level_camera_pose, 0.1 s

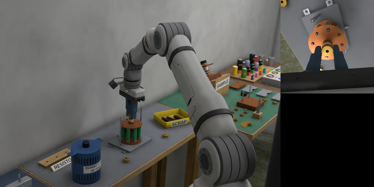R -11 676 1469, 0 100 0, -60 0 80, 23. Camera 1603, 1 37 93, 100 -4 0
R497669617500600500440500580023

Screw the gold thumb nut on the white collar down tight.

R497669617500600500487500599014
